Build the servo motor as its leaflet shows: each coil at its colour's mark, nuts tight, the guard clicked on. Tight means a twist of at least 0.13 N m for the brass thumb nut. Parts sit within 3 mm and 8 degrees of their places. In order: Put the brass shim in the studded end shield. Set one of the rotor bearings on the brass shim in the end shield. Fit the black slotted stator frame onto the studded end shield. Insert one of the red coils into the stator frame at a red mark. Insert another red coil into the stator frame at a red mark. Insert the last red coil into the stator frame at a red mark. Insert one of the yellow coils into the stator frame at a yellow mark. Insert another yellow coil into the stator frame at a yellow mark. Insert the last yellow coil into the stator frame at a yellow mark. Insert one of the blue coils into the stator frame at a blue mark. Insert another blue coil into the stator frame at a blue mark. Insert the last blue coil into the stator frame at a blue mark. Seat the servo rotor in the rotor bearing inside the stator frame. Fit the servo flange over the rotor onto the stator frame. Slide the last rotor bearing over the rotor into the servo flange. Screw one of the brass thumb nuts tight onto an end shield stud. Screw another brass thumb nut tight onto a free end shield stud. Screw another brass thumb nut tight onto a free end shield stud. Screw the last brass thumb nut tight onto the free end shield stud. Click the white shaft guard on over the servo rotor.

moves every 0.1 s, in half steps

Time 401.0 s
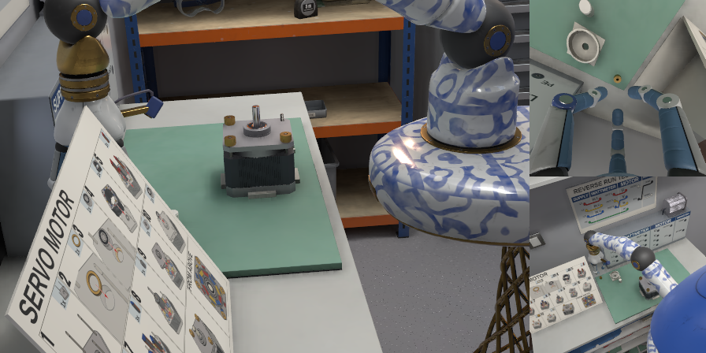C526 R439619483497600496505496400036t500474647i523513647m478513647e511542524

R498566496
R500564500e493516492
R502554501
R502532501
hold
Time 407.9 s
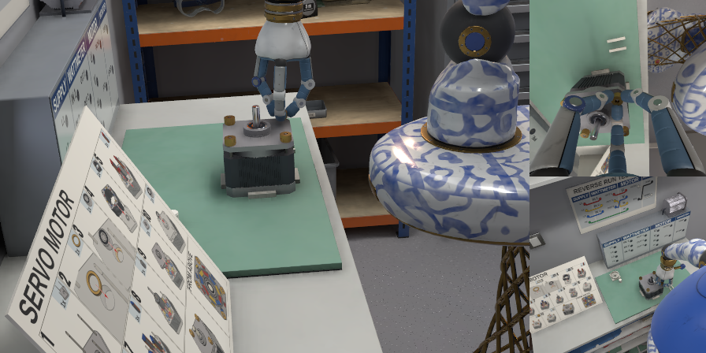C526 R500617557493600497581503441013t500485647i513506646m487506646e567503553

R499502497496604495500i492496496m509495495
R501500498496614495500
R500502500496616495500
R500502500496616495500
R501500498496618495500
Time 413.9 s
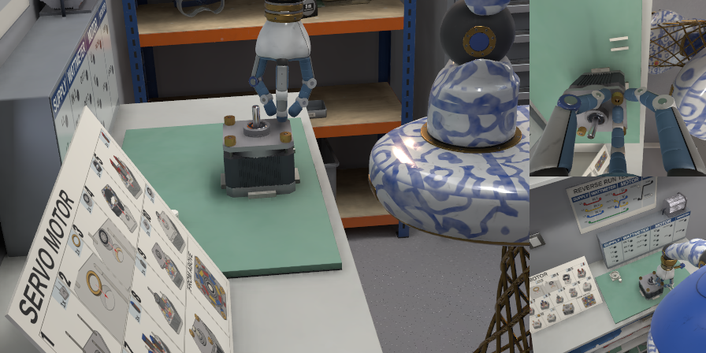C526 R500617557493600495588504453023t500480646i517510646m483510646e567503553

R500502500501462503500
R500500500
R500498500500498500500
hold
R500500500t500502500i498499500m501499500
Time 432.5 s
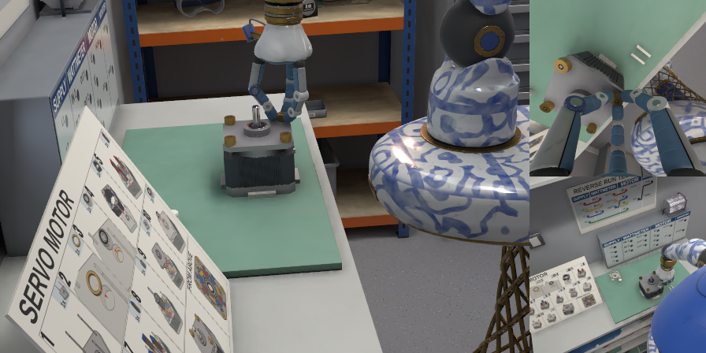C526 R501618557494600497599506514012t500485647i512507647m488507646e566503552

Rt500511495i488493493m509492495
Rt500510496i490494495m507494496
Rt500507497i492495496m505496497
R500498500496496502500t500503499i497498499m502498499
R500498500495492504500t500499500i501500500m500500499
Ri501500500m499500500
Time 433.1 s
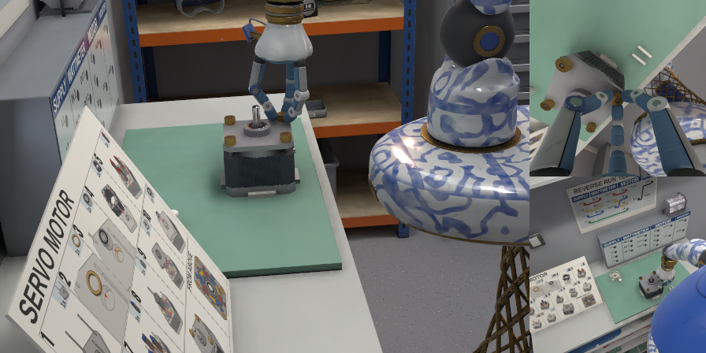C526 R501618557493600495598508517015t500484648i513508647m487507646e567503552

R500498500499492502500t500498499i502500499m499501499
R500498500502472501500t500498499i502501499m498501499
R499496502503446502500t500496500i503501500m497502500
R497496501504416505500t500497500m498501500
R500498500506394506500t500499500i502501500m498501501
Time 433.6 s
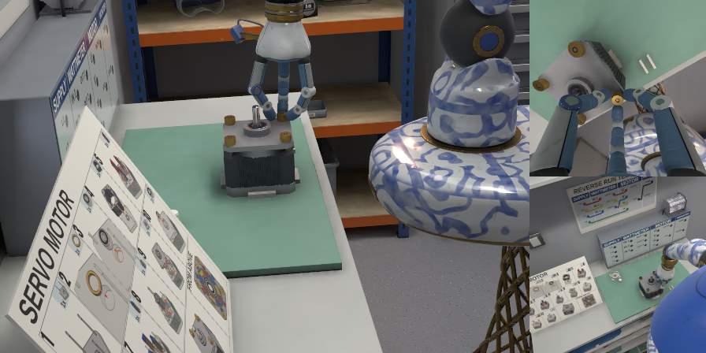C526 R500617557493600494584509553022t500480647i516509647m485509646e567503552

R500500500506384506500m499501501
R500500500506382506500
R499500502506382506500
R499500502507382508500
R498500499507382508500
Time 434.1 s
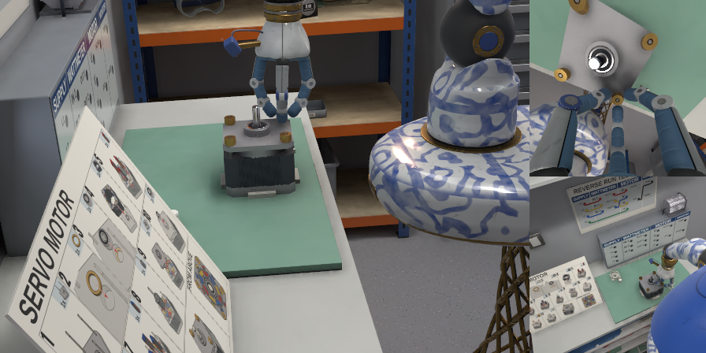C526 R500617557494600494491505599023t500480647i517509647m484509647e567503552

R500500500506382506500
R500500500506382506500
R498500499505382507500
R500498500505382507500
R500500500508382507500
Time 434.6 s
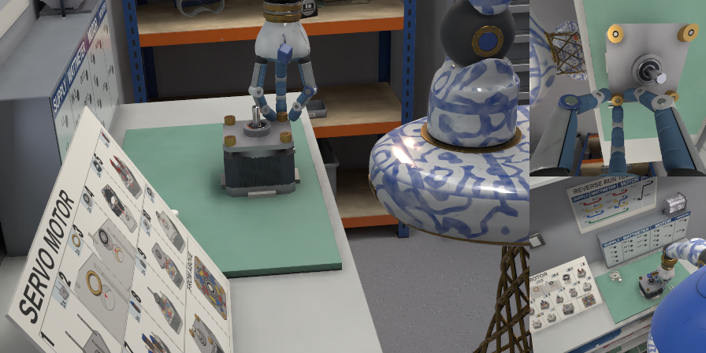C526 R500617557494600494407497537023t500480647i517509647m484509647e566503552

R498500499508382507500
R498500499506382506500
R500500500506382506500
R501500498507382508500
R501498498507382508500
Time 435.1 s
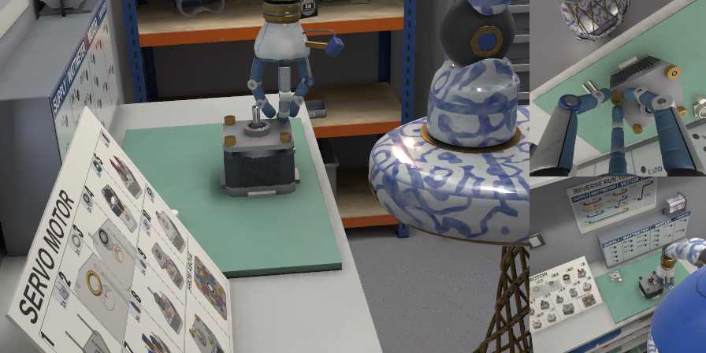C526 R500617557494600495425492434023t500480647i517509647m484509647e566503552

R502498501506382506500
R502500501506382506500
R500500500508382507500
R500500500507382508500
R500500500505382507500
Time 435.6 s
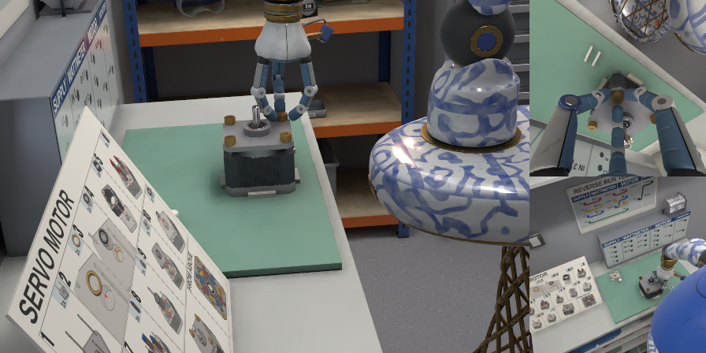C526 R500617557493600495525497403023t500480647i517509647m484509647e567503552

R502500501506382506500
R502500501508384507500
R500502500506404506500
R500502500504430505500
R500502500502462504500
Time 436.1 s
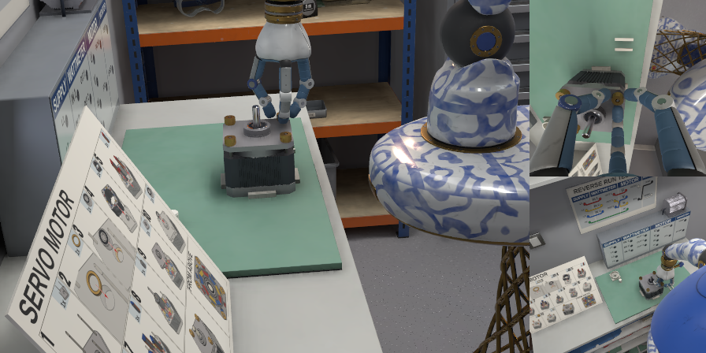C526 R500617557493600495593504462023t500480647i517509647m484509647e567503552

hold
R500500500500498500500
hold
hold
R503500499501504498500t500504500i497499500m502499500
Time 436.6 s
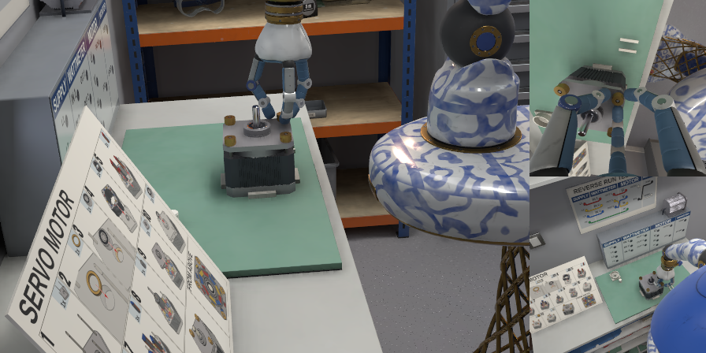C526 R500617557493600495595505468023t500480647i517509647m484509647e567503552

R503500499503508499500t500506500i495498500m504498500
R501500498504508498500t500506500
R501500498504512498500t500501500i495497500m504497500
R501500498501530498500i498498500m504497500
R501500498499550497500t500500499i500500499m505497500
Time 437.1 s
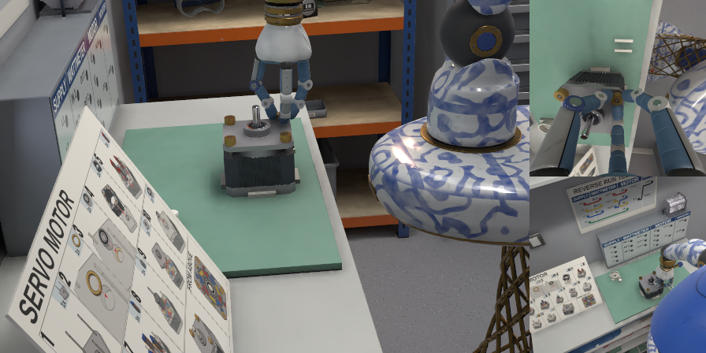C526 R501618557494600498591504459015t500483648i513508647m487507647e567503552

R500500500498578496500t500507497i495498497m503498498
R498500499498602496500t500512496i489495495m508496495
R498500499498612496500t500515493i485492492m512492491
R498500499496614495500i486491492
R498500499495616497500t500513494
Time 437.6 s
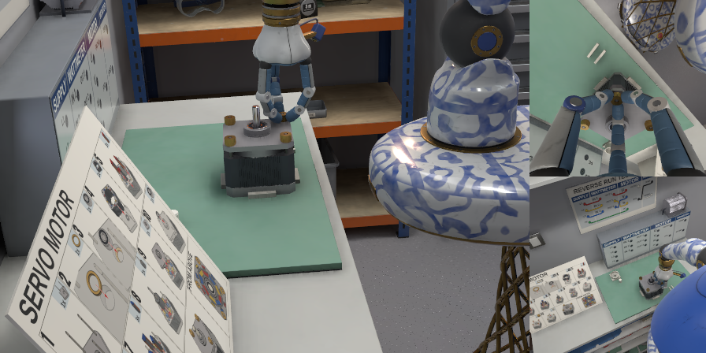C526 R500618556496600499521500402012t500484647i511508646m489507646e565503552

R500500500497616498500
R500498500498614496500
R499498502496614495500
R499500502496614495500
R499500502496614495500i488489492
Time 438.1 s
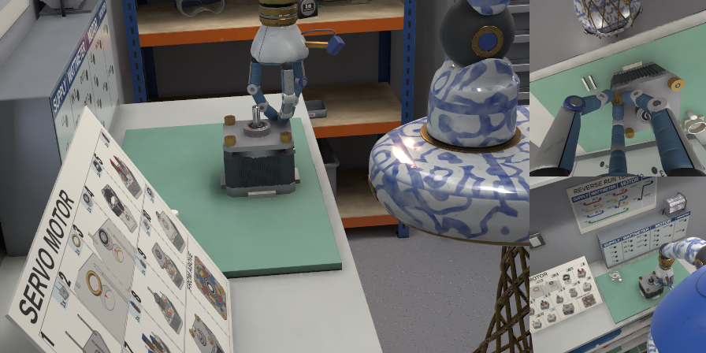C526 R500618557498600499424497435012t500485647i511508646m489507646e564503552

R499498502497614498500
R499498502497610498500
R500498500497590498500
R500500500498566496500
R500498500498536499500
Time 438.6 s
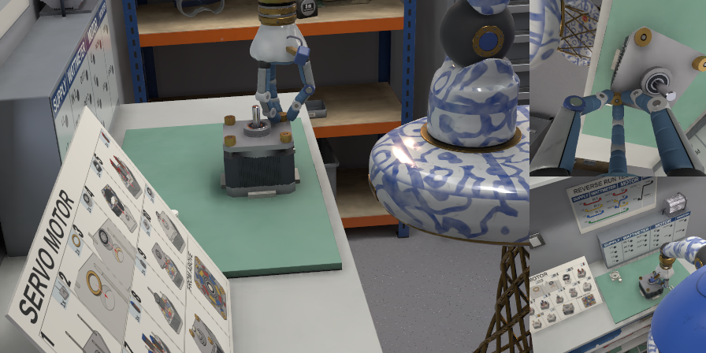C526 R500618557498600497402499517012t500484647i511507647m489507646e563503552

R500498500t500511495i490490493m509492494
Rt500510495i491491494m507493495
R500500500500500500500t500510496i492492495m507493496
hold
hold
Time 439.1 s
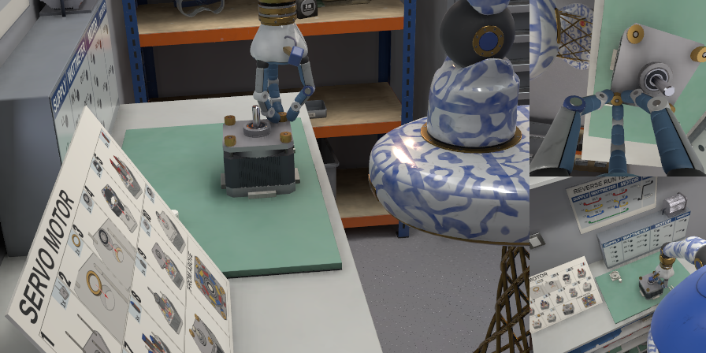C526 R500618557498600497403499523013t500484647i512507647m489507646e563503552

hold
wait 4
R500500500500504500500t500512494i490490493m509492494
R500500500500508500500t500515492i486488490m513490491
R500500500500508500500i485488490
R500500500501514498500
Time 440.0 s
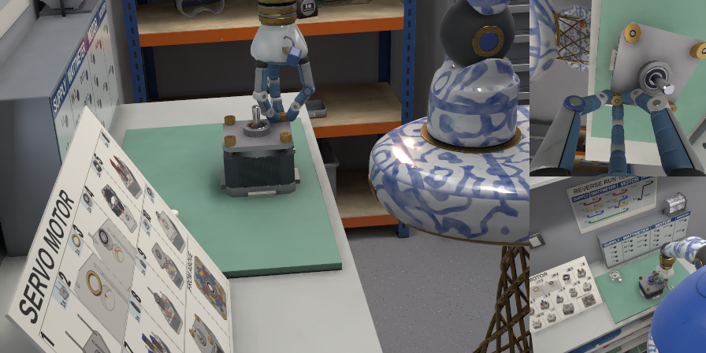C526 R500618557498600497404499527012t500484647i512507647m489506646e563503552

R500500500499542497500i485488490
R501500503498570496500t500515493
R502500501497584498500t500516492i484487489m514489491
R502500501498584499500t500518491i482486487m515488490
R502500501499580497500t500520489i480485485m517487488
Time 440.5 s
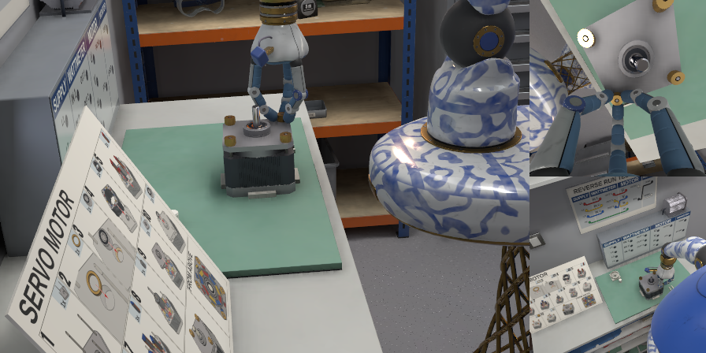C526 R500618558498600496441502581012t500484647i512507647m490506645e564503552

R502500501499574497500i479484484m518486487
R503500499498570499500t500518491i482486487m514488490
R503500499498566499500t500515493i485488490m510489493
R503500499498542499500
hold
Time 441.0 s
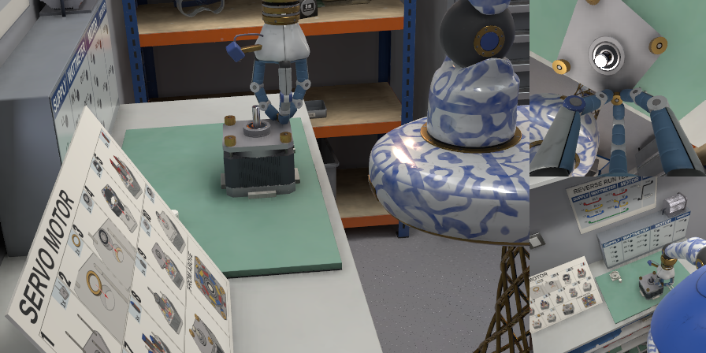C526 R501618558496600495489504599012t500484647i513505646m491507646e565503552

Rt500517491i483489489m511487491
Rt500519490i480489487m513486490
R500500500500504500500t500522488i477487484m516484487
R501500498499522497500m515484487
R503500499499540497500t501521489
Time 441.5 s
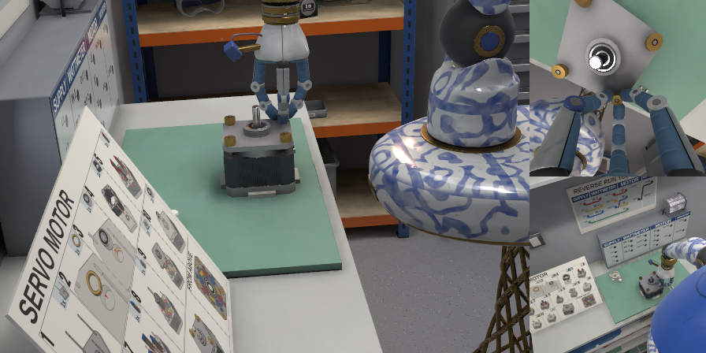C526 R501618558497600495501505600012t500484647i513504646m491508645e565503552

R503500499498532499500t501521489i477488485m515482488
hold
Rt501521489i475490485m514482488
hold
R500500500500504500500
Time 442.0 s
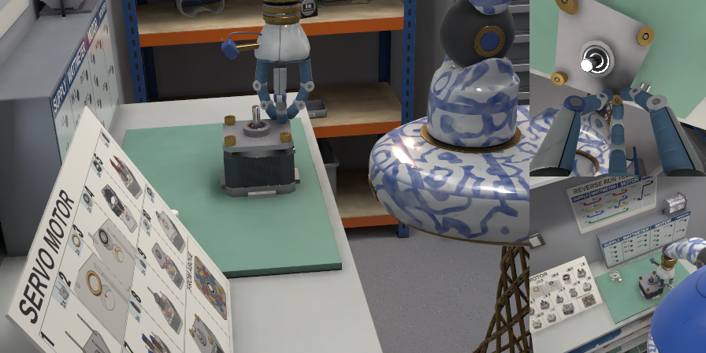C526 R501618557496600495511506599012t500485647i514503646m490506645e565503552

R500500500500524500500t501521489i474491485
R501500498499540497500
R501500498499530497500
R500500500500512500500t501521488i474492484m514484488
Rt501521489
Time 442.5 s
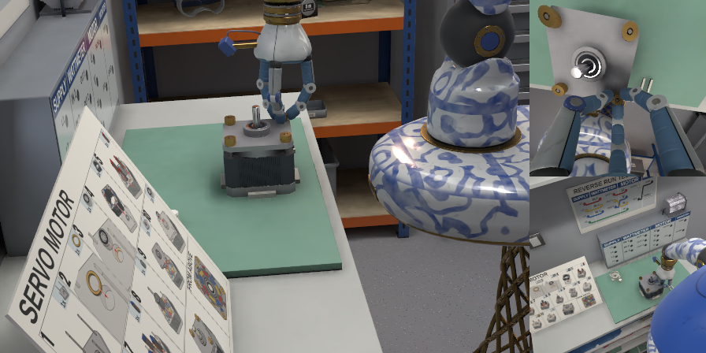C526 R501618557496600495531506595011t500485647i514504646m490506645e565503552

Rt501521489i473493484m514483488
R500500500500504500500t501521489
R502500501498524499500t501521488
R503500499498540499500t501521488i473493484
R503500499498532499500t501521488
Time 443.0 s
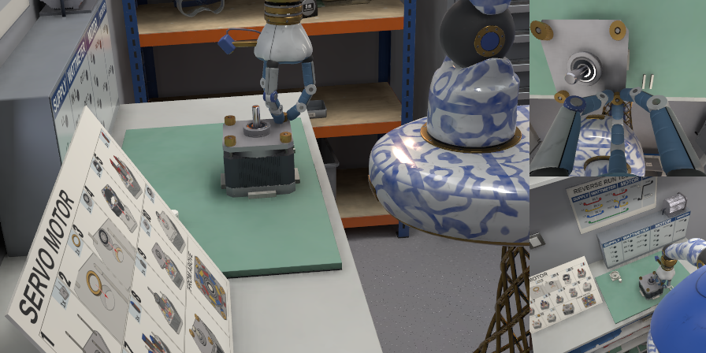C526 R501618557495600495547506588011t500485647i514504646m490506646e566503552

Rt502521488
Rt502520489i473494484
Rt502520489
R502500501501504498500t502521489i472494484
R502500501501524498500t502521489
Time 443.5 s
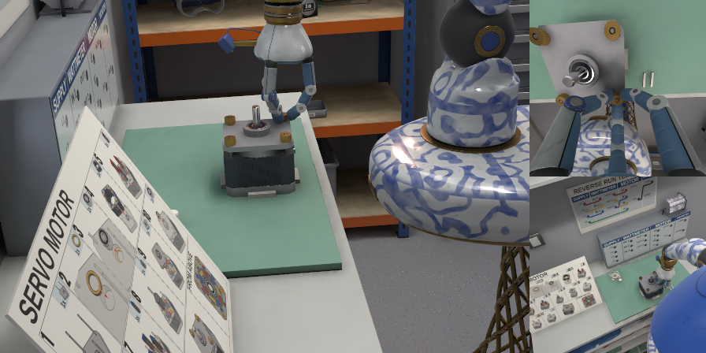C526 R501618557495600496550506586011t500485647i514504646m490505646e566503552

R503500499498540499500t502521488i472495484
R503500499498530499500t502521489
Rt502521489
R502500501500504500500t502521489
Rt502520488
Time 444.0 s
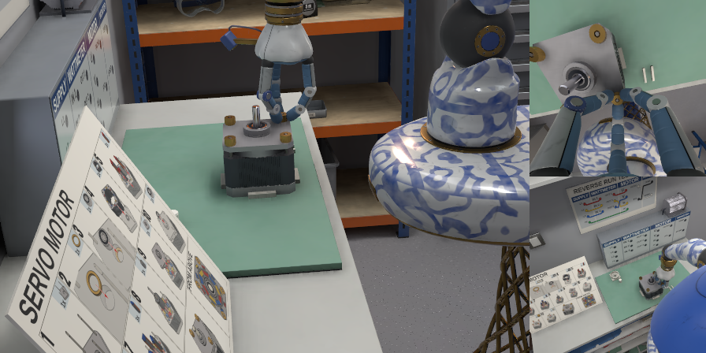C526 R501618557494600496566507575011t500485647i514504646m490506646e566503552

Rt502521488i471496483m514482487
Rt502516491i479493488m512489491
R502500501500494500500t501505498i492499497m504495498
R502500501500490500500t500499500i501500500m499500500
Rt500499500i501501500
Rt500499500i501501500m498501500
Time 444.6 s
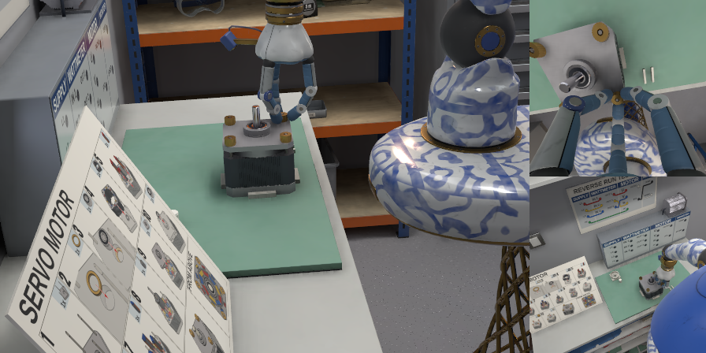C526 R501618557494600496563507578015t500483648i516504647m489507646e566503552

Rt500498500i501502500m498501500
R500496500t500495499i503504499m494503500
R500476500500498500500t500490498i508508499m490505500
R499454497t500493499i506507500
R490434490501498498500
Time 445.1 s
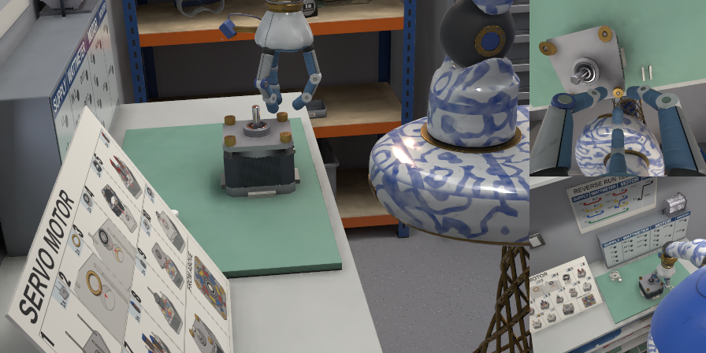C526 R501613557494600496562507578032t500474646i522511646m481511646e570502553

R478428478501496498500
R461440459501494498500i500501500m498501500
R446458441501492498500
R433478424501492498500
R425492415501490498500
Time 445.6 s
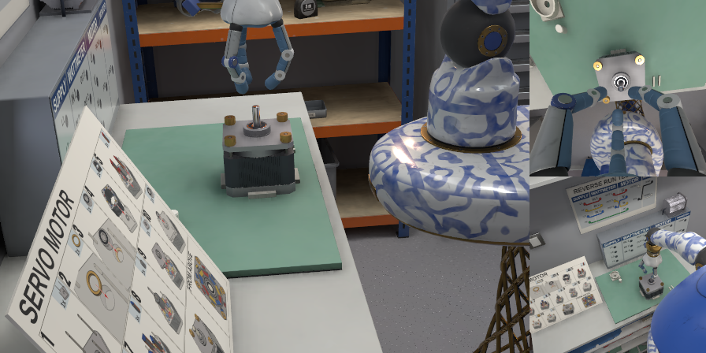C526 R490599545496600497558505582036t500474647i522513647m478513646e566503550

R421498413501490498500
R421500413502490501500
R425502415502488501500
R427506418500488500500
R435520428500490500500
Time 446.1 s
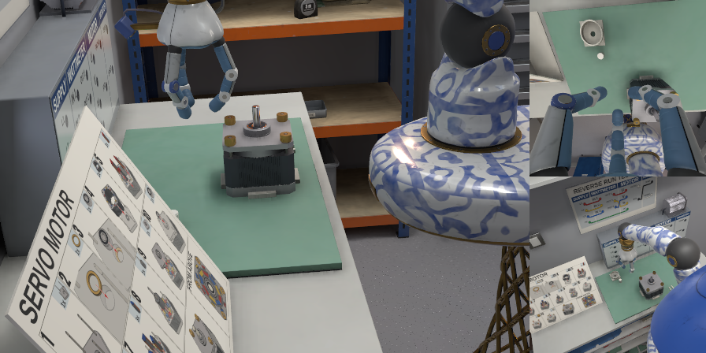C526 R467600520498600499548502587036t500474647i522513647m477513646e545509541

R446540441500492500500
R457568454500492500500
R467592465500492500500
R479604476501492503500
R489606487501492503500
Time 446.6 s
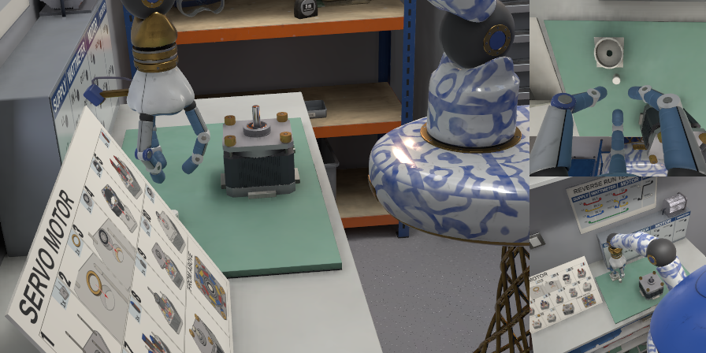C526 R458621510499600501542500591036t500474647i522513647m477513646e529520533

R496588495
R498564499
R502534501
hold
hold
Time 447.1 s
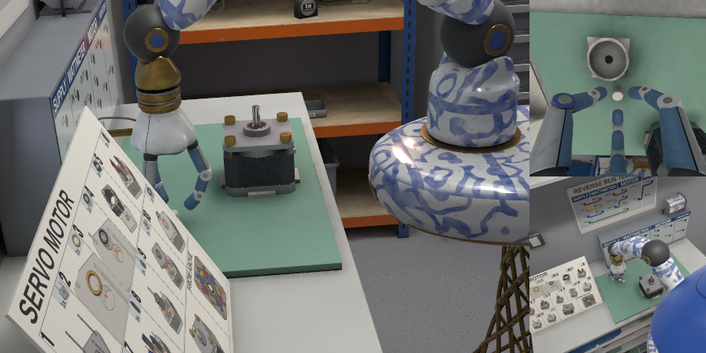C526 R458633510499600500541500591036t500474647i522513647m477513646e523525530

R500500500
R500502500t500503500i498499500m501499500
R500512500t500505500i496498500m503498500
R500522500t500505500
R500524500t500505500i496497500m503498500
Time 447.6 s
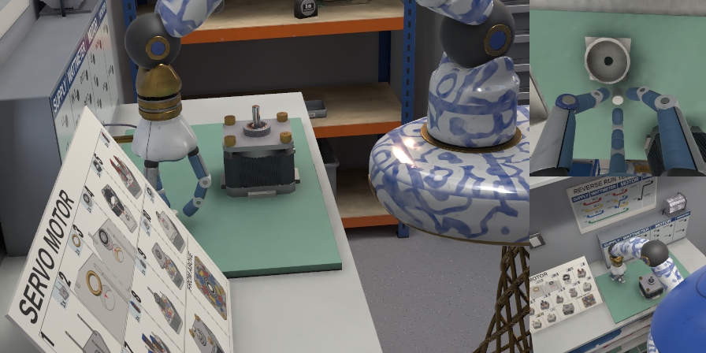C526 R458636509499600500541500591029t500478647i519511647m480512646e522526530

R500518500500498500500t500505500i496497500m503498500
R502510501t500505500i496497500m503498500
Rt500505500i496498500m503498500
Rt500505500i495498500m504498500
Rt500505500i495498500
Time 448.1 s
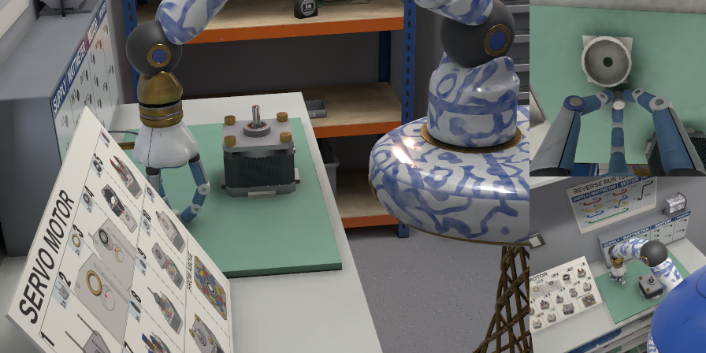C526 R458638510499600500540500592016t500486647i514508647m484509646e521527530

Rt500505500i495497500m504498500
Rt500500499i500499500
Rt500503498i495497497m504498498
Rt500507496i490494494m508495495
Rt500509496i488494493m510495495
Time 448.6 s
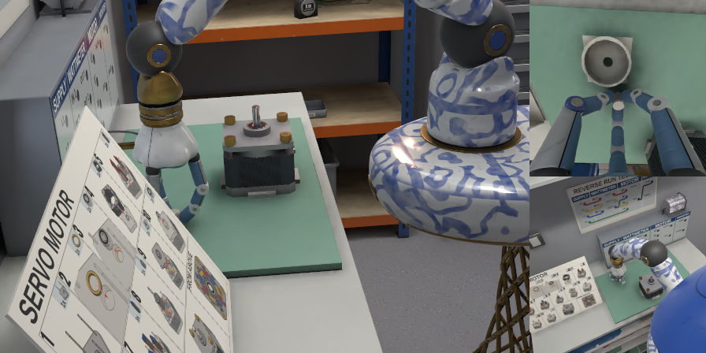C526 R458638510499600500540500592013t500487646i512507647m486508646e521527530

Rt500507497i491495495m507496496
R500496500
R500476500
R499452502
R504424505500502500500
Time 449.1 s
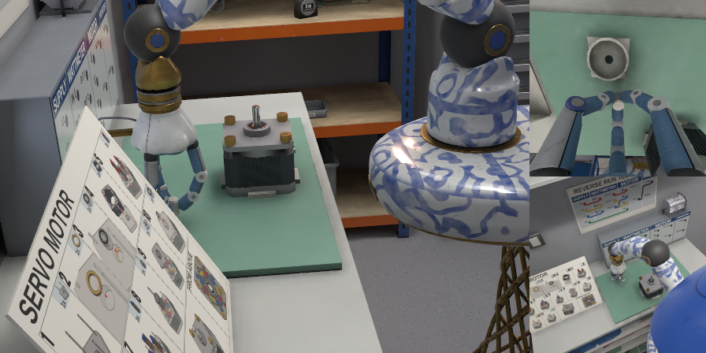C526 R458631510498600500540500592012t500487646i512507646m486508646e523525530

R508402509
R517392519
R524394530501502498500t500508496i490494494m509495495
R537410544t500509496i489493494m510494495
R549428556499502497500t500510495i488493493m511494494
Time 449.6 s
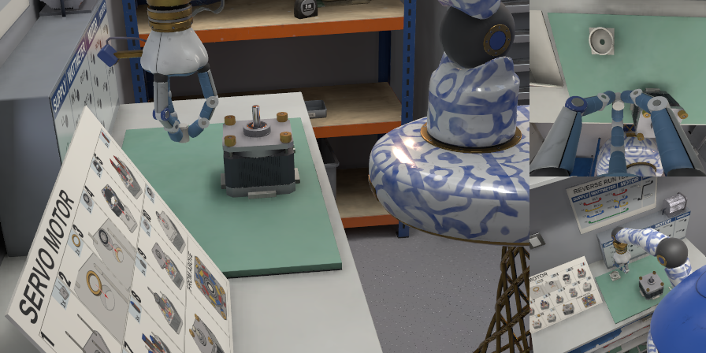C526 R464607516498600500541501591012t500488646i512507646m486508646e537513537

R554452559
R549474556501502498500m511494495
R536490542
R527498534501502498500
R534502541t500508497i490494495m509495496
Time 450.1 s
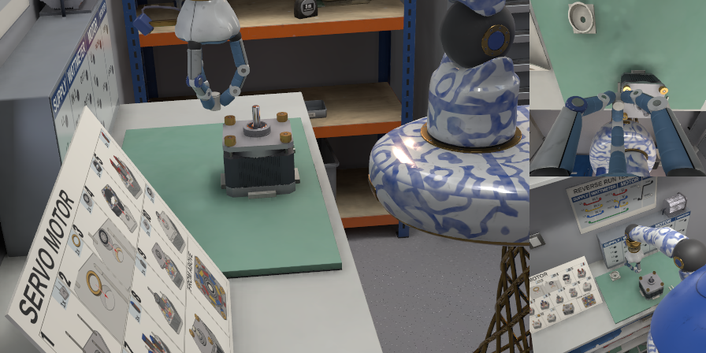C526 R476600530499600500543501590012t500488646i511507646m486508646e550507544

R550502554t500506497i492495496m507496496
R559500566501502498500m508495496
R558502568t500507497
R543506550t500508496i490494494m509495495
R527508529t500509496i489493494m510494495
